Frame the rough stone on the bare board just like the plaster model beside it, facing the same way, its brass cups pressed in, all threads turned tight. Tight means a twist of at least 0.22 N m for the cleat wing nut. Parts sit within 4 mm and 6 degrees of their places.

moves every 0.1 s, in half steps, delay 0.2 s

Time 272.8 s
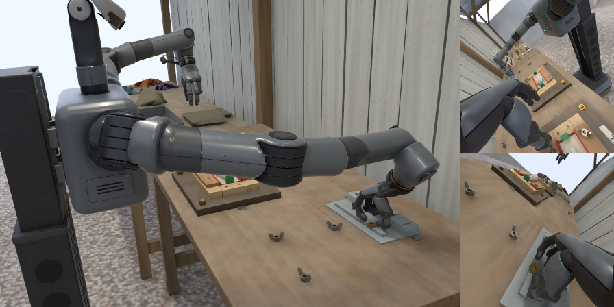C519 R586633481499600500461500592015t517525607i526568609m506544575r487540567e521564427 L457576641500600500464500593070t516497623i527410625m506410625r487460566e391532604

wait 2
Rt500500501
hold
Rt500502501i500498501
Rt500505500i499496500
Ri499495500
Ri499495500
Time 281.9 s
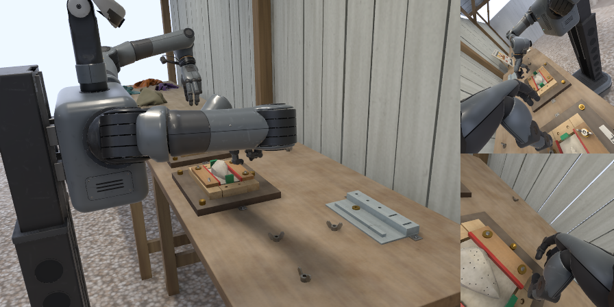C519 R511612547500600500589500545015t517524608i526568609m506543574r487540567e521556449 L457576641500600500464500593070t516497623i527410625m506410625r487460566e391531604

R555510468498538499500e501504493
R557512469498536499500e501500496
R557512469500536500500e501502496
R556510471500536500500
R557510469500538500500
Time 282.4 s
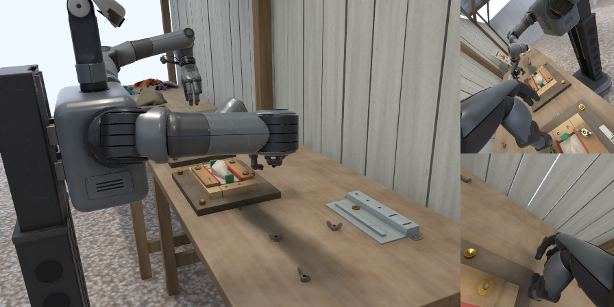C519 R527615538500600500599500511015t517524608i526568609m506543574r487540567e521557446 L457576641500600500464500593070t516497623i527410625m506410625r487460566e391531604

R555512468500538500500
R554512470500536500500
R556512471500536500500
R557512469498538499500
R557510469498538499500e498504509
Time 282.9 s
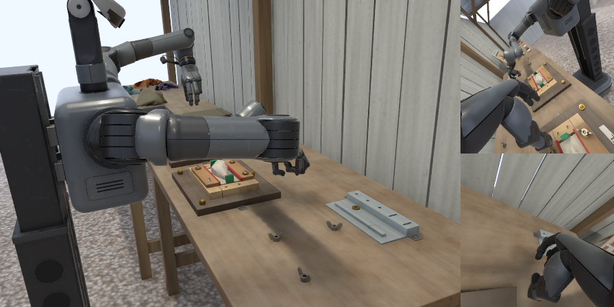C519 R543618530500600500597501475015t517524608i526568609m506543574r487540567e521560445 L457576641500600500464500593070t516497623i527410625m506410625r487460566e391531604

R554510470500536500500e499500507
R554512470500536500500
R557512469500538500500
R557510469500538500500
R555512468500536500500
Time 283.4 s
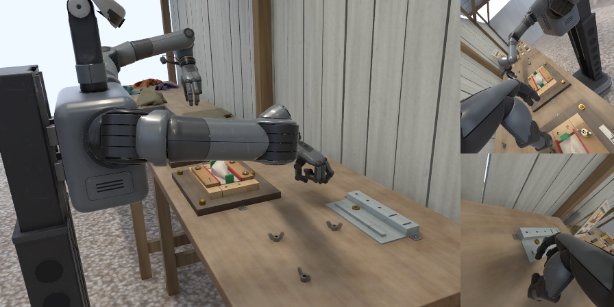C519 R558621521500600500582500442015t517524608i526568609m506543574r487540567e520562447 L457576641500600500464500593070t516497623i527410625m506410625r487460566e391531604

R555512468500536500500
R554512470498536499500
R554512470498536499500
R550514474500532500500
R542518478501528498500
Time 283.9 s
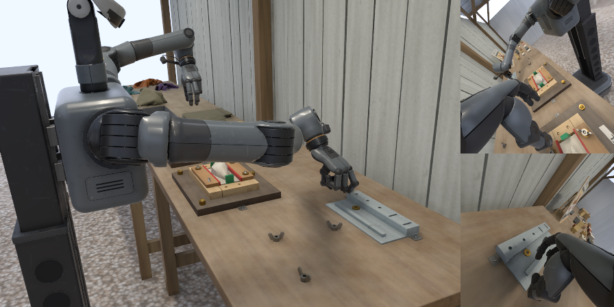C519 R574625512499600499556500417015t517524608i526568609m506543574r487540567e518565454 L457576641500600500464500593070t516497623i527410625m506410625r487460566e391531604

R528518485501520498500
R517516488498512499500
R508510494498506499500
R503506500
hold
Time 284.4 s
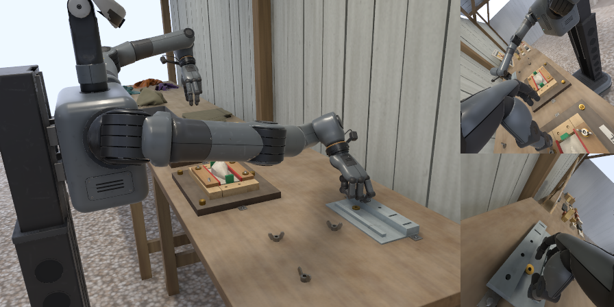C519 R582629508499600499539500408015t517524608i526568609m506543574r487540567e515567462 L457576641500600500464500593070t516497623i527410625m506410625r487460566e391531604

hold
hold
R498502499
R500506497
R499514494
R499522494500498500500
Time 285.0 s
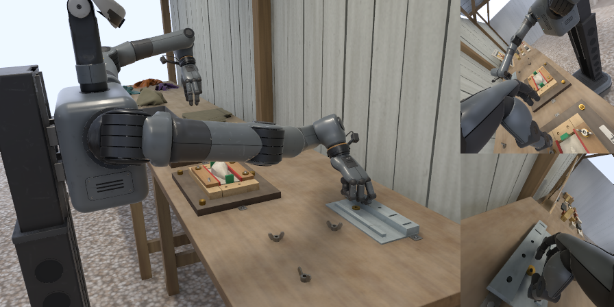C519 R582630508500600500539500408015t517524608i526568609m506543574r487540567e515567462 L457576641500600500464500593070t516497623i527410625m506410625r487460566e391531604

R500524497
R498520499
R500514500
hold
hold
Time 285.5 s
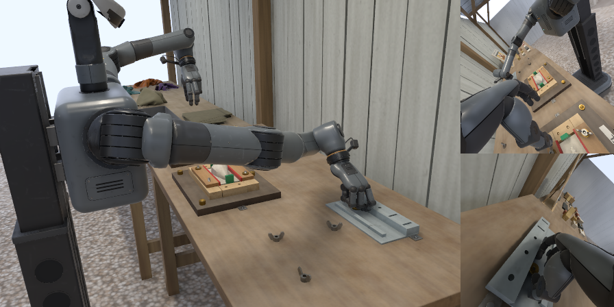C519 R582635507500600500539500408015t517524608i526568609m506543574r487540567e514570462 L457576641500600500464500593070t516497623i527410625m506410625r487460566e391531604

hold
Rt500505500i499495500
hold
Ri499495500
Ri499495500
R500502500i499495500
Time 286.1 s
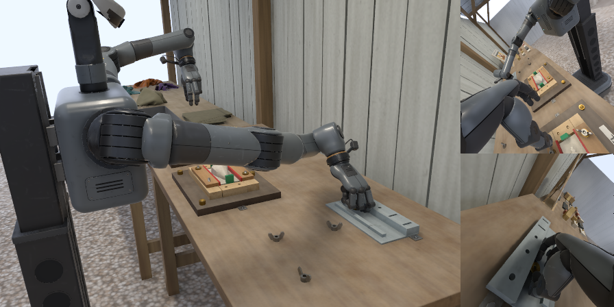C519 R582635507500600500539500408008t517529607i525564609m506543574r487540567e514570462 L457576641500600500464500593070t516497623i527410625m506410625r487460566e391531604

Rt500502500i499495500
Rt501499499i500499499
Rt501502499i500498498m500500497r500500497
hold
R500502500t501504499i500497499m500500497r500500497
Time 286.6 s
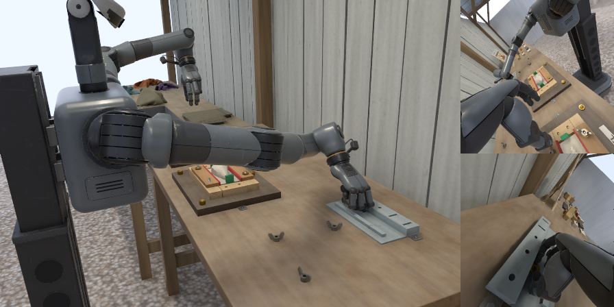C519 R582635507500600500539500408007t517528607i525560608m506544574r487540566e514570462 L457576641500600500464500593070t516497623i527410625m506410625r487460566e391531604

Rt500503499m500500497r500500497
Rm500500497r500500497
R500496500m500500497r500500497
R500490500
R500478500m500500497r500501498e506482492
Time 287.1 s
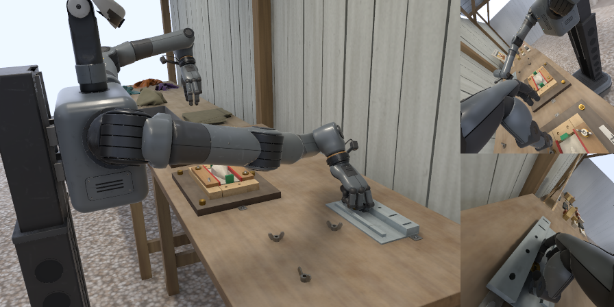C519 R582635507500600500539500408006t517529607i525561609m506544569r487540561e515570462 L457576641500600500464500593070t516497623i527410625m506410625r487460566e391531604

R500466500t500502500i500498500m500501499
R494460501500496500500r500501500
R485462503500488500500m500500502r500500501
R476470506500480500500t501503499i500497499r500500502
R467480512500472500500
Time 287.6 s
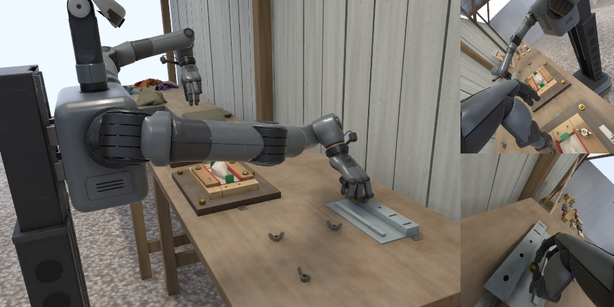C519 R581627508500600500543500410006t517529608i525560609m506544567r487541560e517565457 L457576641500600500464500593070t516497623i527410625m506410625r487460566e391531604

R456486515500466500500
R453490516500464500500
R453490516499462502500e508486460
R453490516499462502500t500504499i500496498e507484467
R453490516502462501500m500500499r500500499
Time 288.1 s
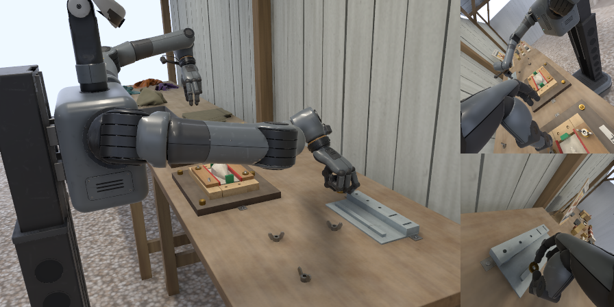C519 R569623511500600499569499428006t517529608i525560609m506544568r487541561e521563445 L457576641500600500464500593070t516497623i527410625m506410625r487460566e391531604

R453492516502462501500t500505498
R453492516500462500500t501503499
R453492516500462500500i500497499
R453492516500464500500m500500501
R453490516500464500500t500503499r500500501e501488480
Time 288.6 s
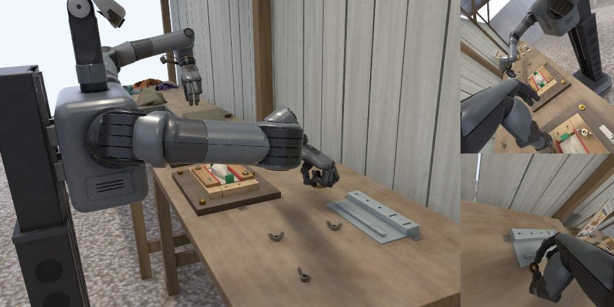C519 R556621516500600500591500458006t517529608i525560609m506544567r487541560e521560437 L457576641500600500464500593070t516497623i527410625m506410625r487460566e391531604

R453490516500462500500e501486480
R453492516499462502500e500490484
R453492516499462502500e500492484
R453492516502462501500e500492484
R453492516500464500500e500490484
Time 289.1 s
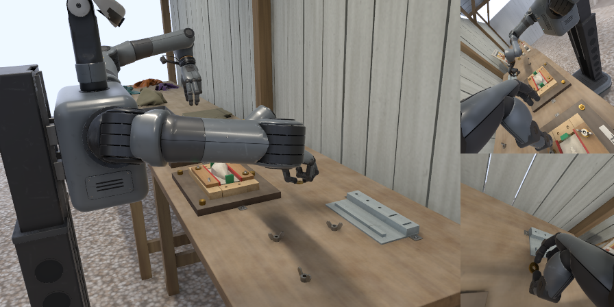C519 R543618520500600499600500493006t517529608i525559610m506544568r487541561e522557432 L457576641500600500464500593070t516497623i527410625m506410625r487460566e391530604

R452490517500462500500
R453490516500462500500
R453492516500462500500
R453492516500462500500
R453492516502462501500
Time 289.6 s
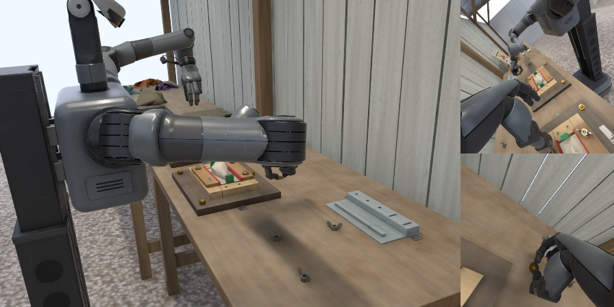C519 R530616525501600499596500529006t517529608i525560610m506544568r487541561e521556428 L457576641500600500464500593070t516497623i527410625m506410625r487460566e391531604

R453492516500464503500
R453492516500462500500e501488498
R453490516500462500500
R453490516500462500500
R453492516500462500500
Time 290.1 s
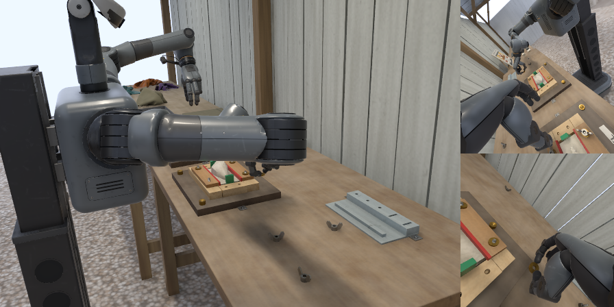C519 R517613529500600500579500561006t517529608i525559610m506544568r487541561e521553426 L457576641500600500464500593070t516497623i527410625m506410625r487460566e391531604

R453492516500462500500
R453490516500464500500
R453490516499464502500
R453492516499462502500e501486508
R452494514502462501500e499488507
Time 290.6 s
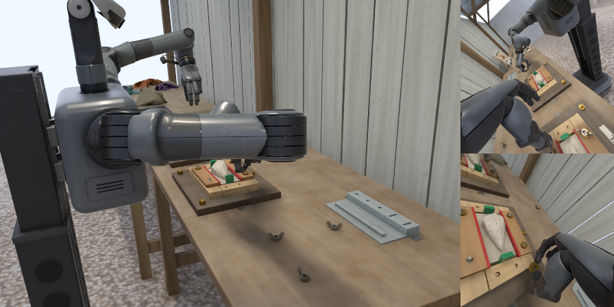C519 R504611534500600499552500585006t517529608i525559610m506544568r487541561e521552427 L457576641500600500464500593070t516497623i527410625m506410625r487460566e391531604

R452496514502462501500e499492510
R453496516500462500500e501494514
R453498516500462500500e502492520 Le500496500
R452504517500462500500e501492524
R455512517500464500500
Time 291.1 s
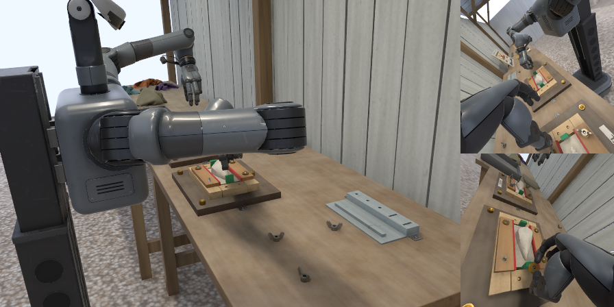C519 R490610538500600500518500598006t517529608i525559610m506544568r487541561e522549431 L457576641500600500464500593070t516497623i527410625m506410625r487460566e391531604

R456522513499464502500
R464526512500470500500
R475526508500480500500
R483520504502488501500
R493512502
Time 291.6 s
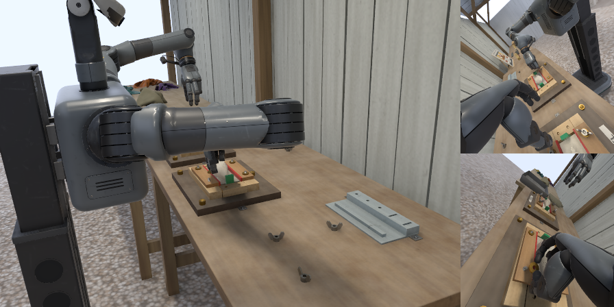C519 R480615542501600499489501599006t517529608i525559610m506544568r487541561e522550438 L457576641500600500464500593070t516497623i527410625m506410625r487460566e391530604

hold
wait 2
R500500500
R500502500499500502500
R502508501
R502512501
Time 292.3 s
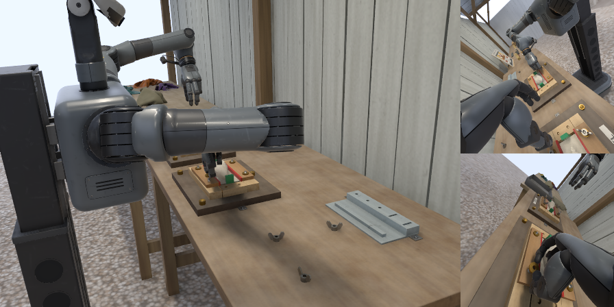C519 R479617542500600500487500599006t517529608i525559610m506544568r487541561e522552438 L457576641500600500464500593070t516497623i527410625m506410625r487460566e391530604

R500514500
R500516500
R500514500
R500512500
hold
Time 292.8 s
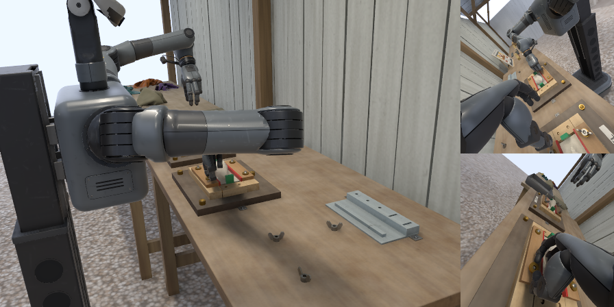C519 R479621542499600500486500599006t516529608i525559610m506544568r487541561e522555439 L457576641500600500464500593070t516497623i527410625m506410625r487460566e391530604

R500504500
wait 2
Rt501502499i500498499
R501502498t500500501i500499500
Rt500499500i500501500
Rt500498500i500502500
R500498500t500497500i500503500
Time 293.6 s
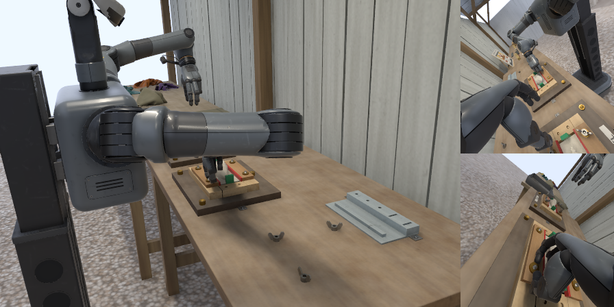C519 R479622542499600500486500599006t516529608i525559609m506544568r487541561e522555439 L457576641500600500464500593070t516497623i527410625m506410625r487460566e391530604

R500492500t500497500i500504500
R500480500t501495500i501507500m500500502r500499502
R498468499t501498500m500500504r500499504
R498458499m500500505r500499504
R498452499m500500504r500500503
